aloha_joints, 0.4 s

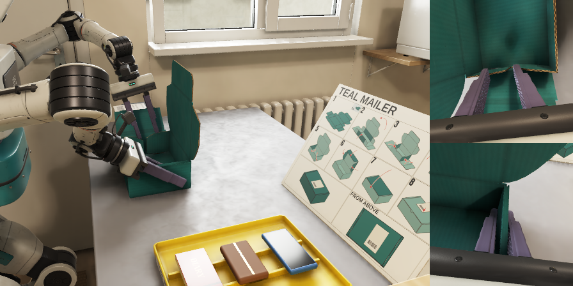R joints 109 34 -131 133 -156 77 -60, 508 -155 30, 82 -2 -57, -1 -100 1, 15. L joints 114 36 -107 110 -80 66 -17, 468 83 80, 21 -21 -95, -98 -4 -21, 44. Torso joints 221. Base. Camera 317 -999 500, 30 87 -39, 95 -32 0
[1.985, 0.633, -1.869, 1.914, -1.403, 1.147, -0.305, 0.34, 1.907, 0.596, -2.289, 2.329, -2.717, 1.350, -1.040, 0.12, 0.221, 0.000, 0.000, 0.000]

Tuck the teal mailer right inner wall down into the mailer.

[1.973, 0.623, -1.880, 1.905, -1.407, 1.147, -0.308, 0.35, 1.853, 0.542, -2.306, 2.310, -2.754, 1.468, -0.983, 0.11, 0.219, 0.000, 0.000, 0.000]
